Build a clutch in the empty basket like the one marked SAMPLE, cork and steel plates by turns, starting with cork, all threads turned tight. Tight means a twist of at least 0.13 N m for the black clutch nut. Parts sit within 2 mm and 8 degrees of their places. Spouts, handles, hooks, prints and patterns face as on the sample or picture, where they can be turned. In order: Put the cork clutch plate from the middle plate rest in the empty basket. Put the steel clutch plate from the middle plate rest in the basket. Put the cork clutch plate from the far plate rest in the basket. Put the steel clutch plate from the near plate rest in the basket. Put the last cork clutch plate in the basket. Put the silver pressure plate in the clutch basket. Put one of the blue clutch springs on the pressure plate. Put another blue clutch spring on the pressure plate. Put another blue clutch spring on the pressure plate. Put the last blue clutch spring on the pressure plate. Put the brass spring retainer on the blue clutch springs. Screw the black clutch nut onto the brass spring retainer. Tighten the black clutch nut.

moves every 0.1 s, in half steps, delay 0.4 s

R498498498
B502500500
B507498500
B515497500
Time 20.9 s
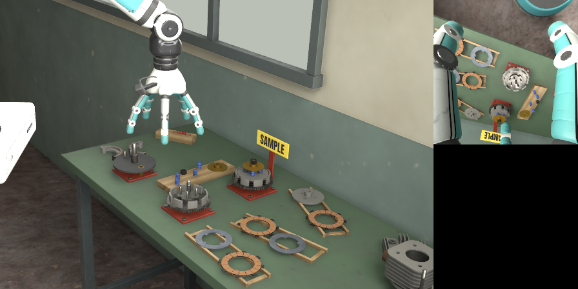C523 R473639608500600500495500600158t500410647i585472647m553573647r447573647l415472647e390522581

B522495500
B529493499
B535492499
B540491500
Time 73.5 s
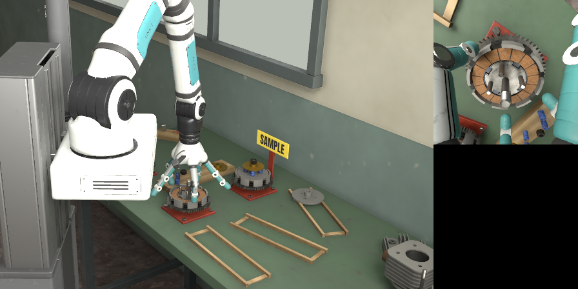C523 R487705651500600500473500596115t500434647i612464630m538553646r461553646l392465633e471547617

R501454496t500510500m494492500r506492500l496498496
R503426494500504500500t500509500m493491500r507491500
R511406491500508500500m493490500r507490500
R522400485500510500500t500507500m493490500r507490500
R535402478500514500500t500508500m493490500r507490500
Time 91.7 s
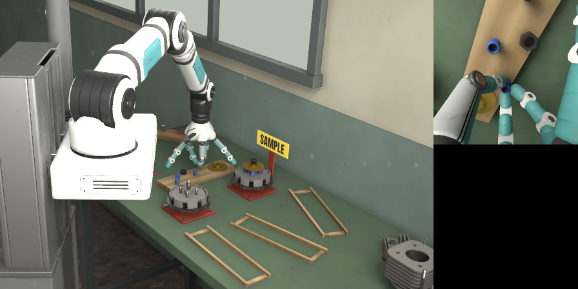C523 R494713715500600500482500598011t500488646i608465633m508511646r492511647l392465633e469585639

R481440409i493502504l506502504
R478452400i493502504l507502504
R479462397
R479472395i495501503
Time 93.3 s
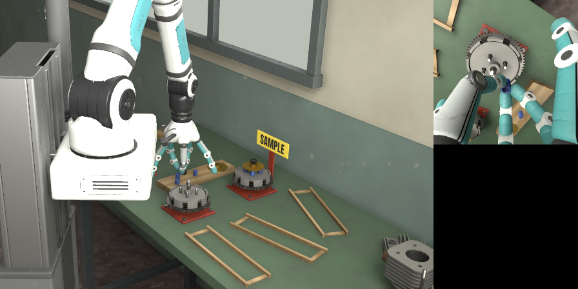C523 R481690652500600501482499598011t500488646i589471646m508511646r492511647l408470644e463537609

hold
hold
R498500500
R498502500
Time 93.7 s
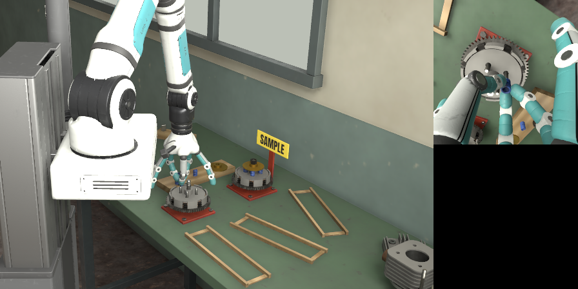C523 R481698652500600500482500598011t500488646i589471646m508511646r492511647l411471645e466542614

R498504498
R500506498
R500508498
R500510498
R498510498
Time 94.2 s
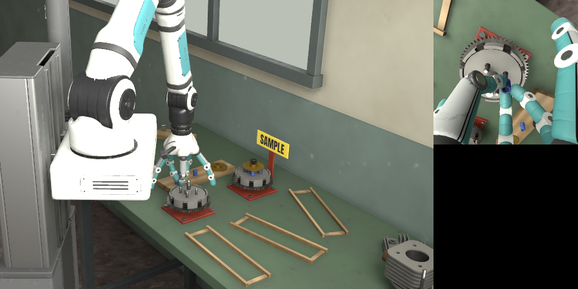C523 R481698652500600500482500598011t500488646i589471646m508511646r492511647l411471645e466542614

R498508498
R500508498
R500508498
R498508498
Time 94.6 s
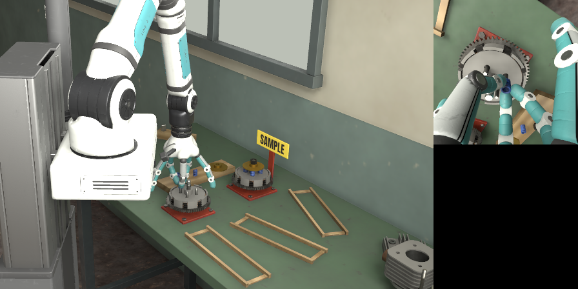C523 R481700652500600500482500598011t500488646i589471646m508511646r492511647l411471645e466543615

R498506498t500506497m495496497l500500501
hold
hold
Rm496496497
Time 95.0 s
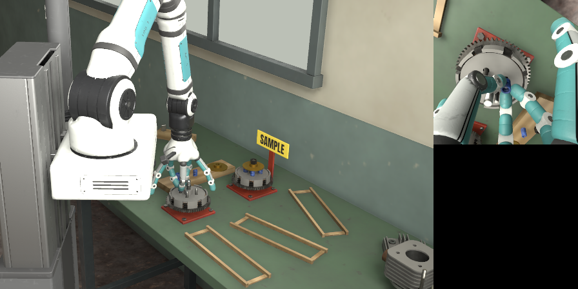C523 R481703652500600500482500598011t500488646i589471646m508511646r492511647l411471645e467545617

Rt500503499m498498499r502498499
Rt500499500m501500500r500501500
Rm501501500
Rr500501500
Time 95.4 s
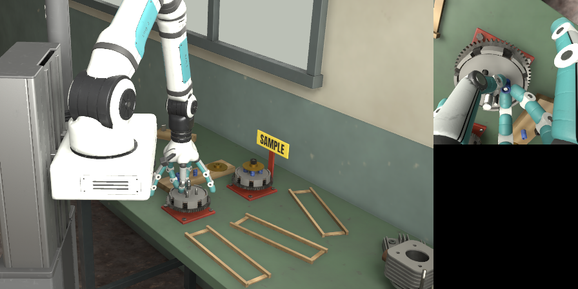C523 R481704652500600500482500598011t500488646i589471646m507511646r492511647l411471645e467546617

Rt500499500m500501500r499501500
Rt500498500m501502500r499502500
Rt500496500m502503500r498503500
Rt500496500i508498496r498502500l492497495
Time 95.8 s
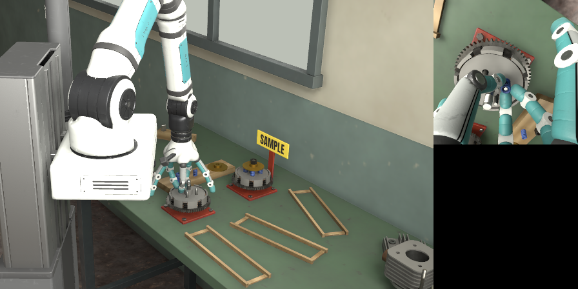C523 R481704652500600500482500598013t500486647i589471646m509512647r491512647l411471645e467546617

Ri513496492l487496492
Ri518494488l487496492
R500490498i514496490l487496491
R500480498i511497491l490497492
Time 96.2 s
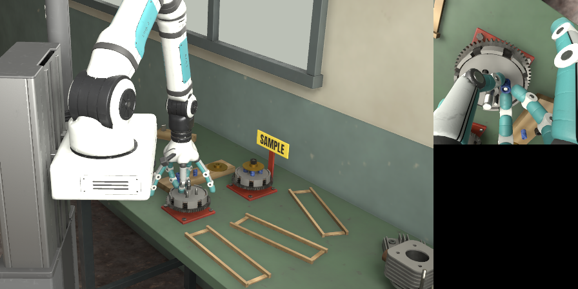C523 R481704652500600500482500598017t500484647i589471646m509514647r490514647l411471645e467546617

R498468500i507498495l491497493
R498460504l494498495
R497464524i502499498
R494476550500502500500
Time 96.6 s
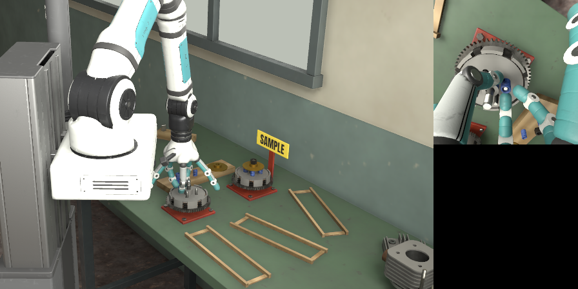C523 R481703652500600500482500598022t500481647i605466635m511516647r489515647l397467637e467545617

R491488571500504500500l498499498
R491496586500504500500
R491504586500504500500
R492512576500504500500l499500499
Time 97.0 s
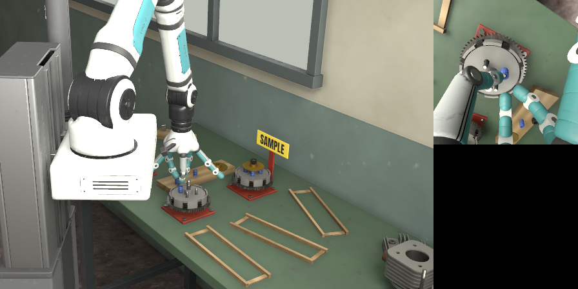C523 R481696654500600500482500598022t500481647i612464630m511516647r489515647l389464630e465541613

R492516560
R494520544502502500500
R497518526l498499498
R498514512
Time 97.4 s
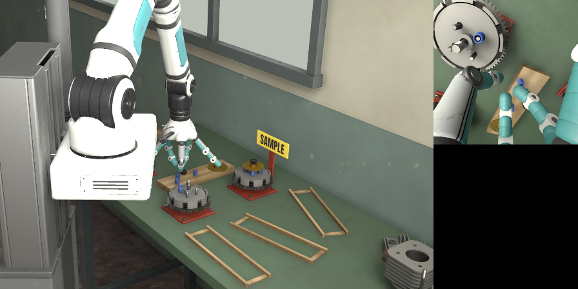C523 R479695672500600500485500599022t500481647i612463629m511516647r489515647l387463629e462546619

R499508504l498499498
hold
hold
R498508500
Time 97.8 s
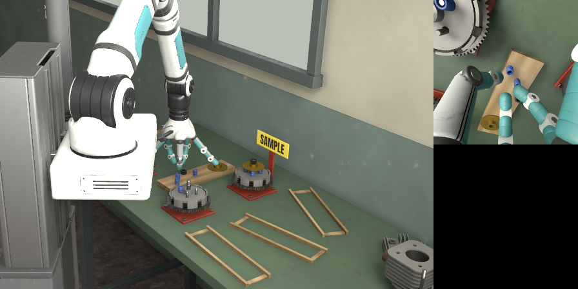C523 R478699682500600500487500599022t500481647i612463629m511516647r489515647l389464631e462553626

R496520501
R494536503
R496542503
R498540500
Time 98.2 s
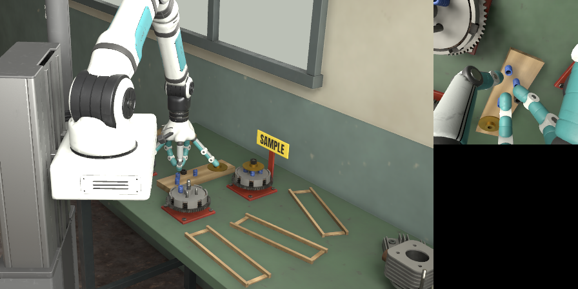C523 R478701683500600500487500599022t500481647i612463629m511516647r489515647l387463629e462554626

R500532498
R500520498
R500510498
R498504498
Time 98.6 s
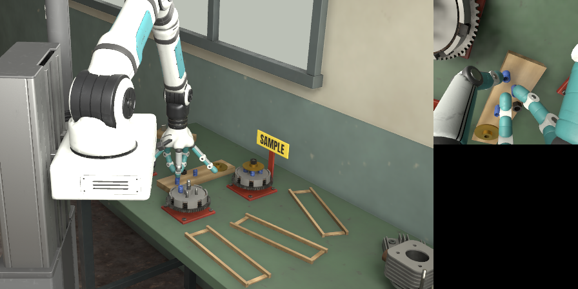C523 R477708684500600500487500599022t500481647i612463629m511516647r489515647l387463629e462559630

hold
hold
R500498498
Rt500502500m499498500r501498500
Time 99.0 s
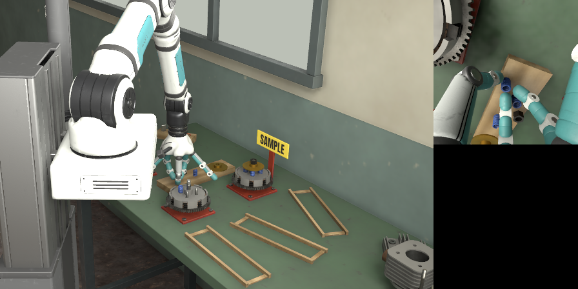C523 R477713684500600500487500599022t500481647i612463629m511516647r489515647l387463629e463563632

Rt500506500m497496500r503496500
Rm497495500r503496500
Rt500506500m497495500r504495500
Rt500506500m497495500r504495500
Rt500503498m499498498r502498498
Rt500506495i498501502m497496496r503496496l502501502
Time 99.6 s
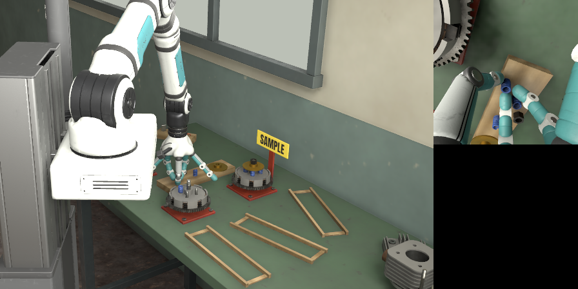C523 R477713684500600500487500599018t500483647i612463629m510514647r490514647l387463629e463563632

Rt500508494i495502504m496494495r504495495l506502506
R500496498t500507496i494502505m496495497l507502506
R500486498i494502505l507502506
R500472498500502500500i494502505r503495497l507502505
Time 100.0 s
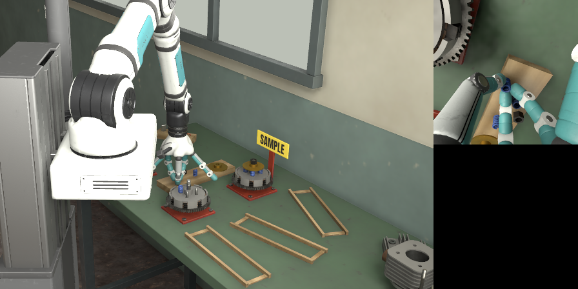C523 R477713684500600500487500599011t500487648i612463629m508511648r492511648l387463629e463563632

R501448494500510500500i494502504
R506428485500518500500i494502504l503501502
R514420468500524500500i494502504l505502503
R520422450500530500500i494502504l506502503
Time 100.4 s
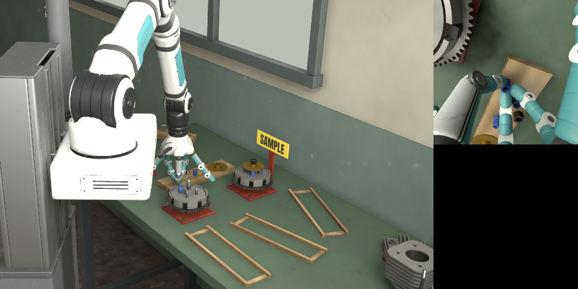C523 R477712684500600500487500599011t500487646i607465634m508511647r492511647l395466636e463563632

R526434437500534500500i494502503l505502503
R533450428498534500500i494502503l505502503
R536464420498534500500i495501503l505502503
R537476418500532500500
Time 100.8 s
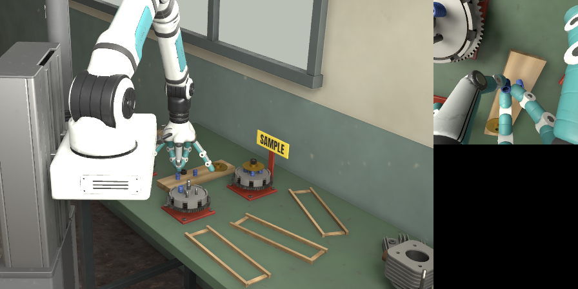C523 R479699681500600500499500600011t500487647i600468639m508511647r492511647l400467640e462552625

R534490422500528500500i497501502
R531504433498524500500
R520520454498516500500
R511532473500510500500
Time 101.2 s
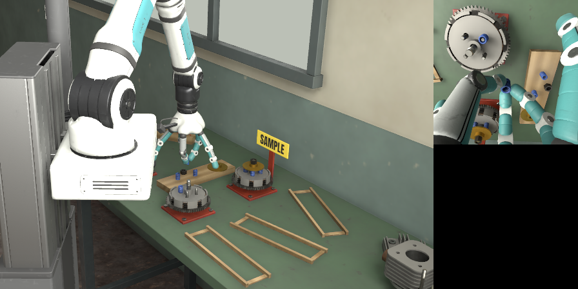C523 R486687666500600500525500597011t500487647i593470643m508511647r492511647l407470644e464540612

R504540486
R501544494
R500534500
R498520500
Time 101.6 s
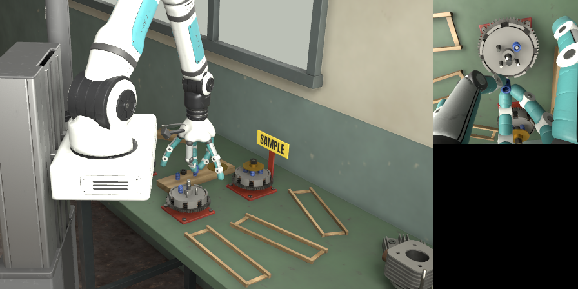C523 R492688652500600500542500591011t500487647i590471644m508511647r492511647l409471645e468537606

hold
R498500498
hold
hold
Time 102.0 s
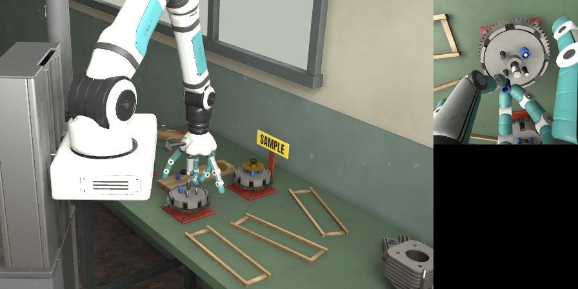C523 R493697650500600500543500590011t500487647i590471645m508511647r492511647l409471645e472542611

hold
R498500498
R498504498
R498508498
R498510498
R498508498
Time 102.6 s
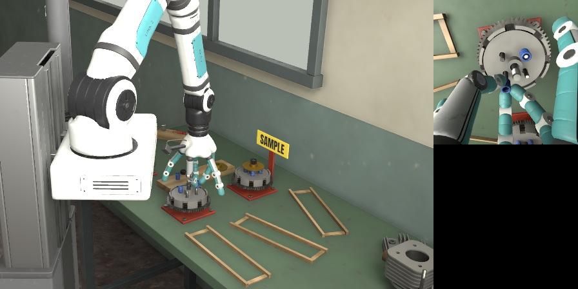C523 R493698650500600500543500590011t500487647i590471645m508511647r492511647l409471645e472543612

R500508498
R500508498
R498508498
R498508500
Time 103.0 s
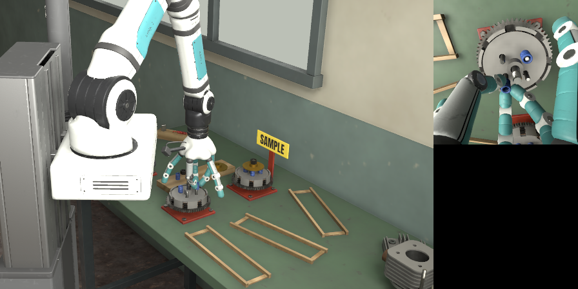C523 R493700650500600500543500590011t500487647i590471645m508511647r492511647l409471645e473544613

R498508500
R500504498
hold
hold
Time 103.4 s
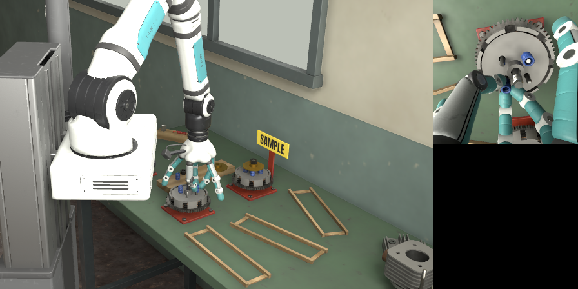C523 R493702650500600500543500590011t500487647i590471645m508511647r492511647l409471645e474546614

R498498498
hold
hold
Rt500504498m498497498r502498499
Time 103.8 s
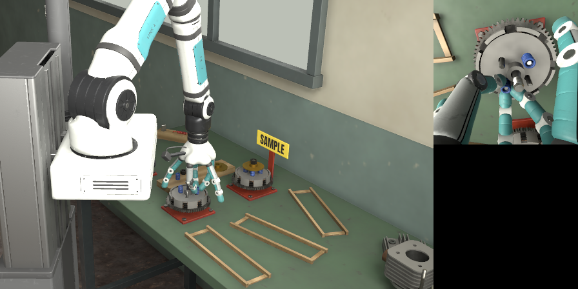C523 R493704650500600500543500590011t500487647i590471645m508511647r492511647l409471645e474547615

Rt500501500m500499500r500499500
Rt500499500m500501500r500501500
Rm500501500
Rt500499499m501501499r499501499
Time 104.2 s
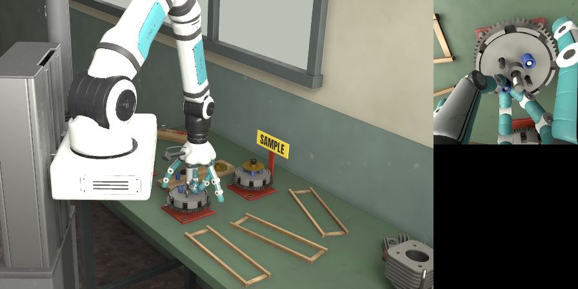C523 R493704650500600500543500590011t500487647i590471645m508511647r492511647l409471645e474547615

hold
Rt500496500m503503500r497503500
Rr498503500
Rt500497500i508497495l492497495
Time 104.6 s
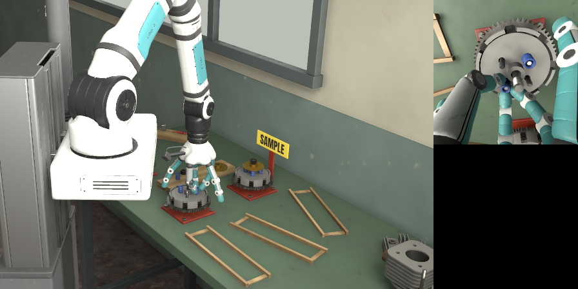C523 R493704650500600500543500590014t500486647i590471645m508512647r491512647l409471645e474547615

Ri515495491l487496492
R498494498i516495490l484495489
R498482498i513496491l488496491
R500466502500502500500i509497493l490497492
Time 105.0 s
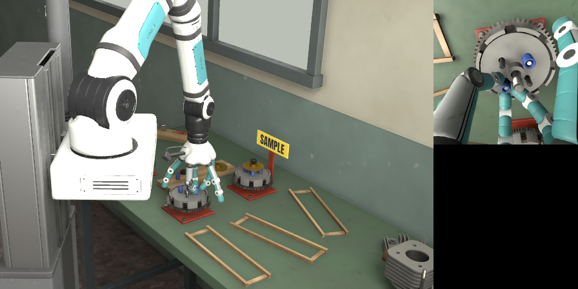C523 R493704650500600500543500590020t500483647i590471645m511514647r489514646l409471645e474547615

R499452508500504500500i506498495
R497452526500510500500
R497466558500518500500l498499498
R497480588500526500500i501500499
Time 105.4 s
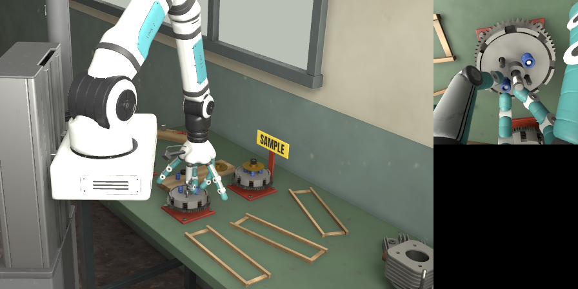C523 R493702650500600500543500590022t500482646i606465635m511515647r489515646l394466635e473545614

R495492600500532500500
R495496604500534500500
R495498604500534500500
R495500602502532500500
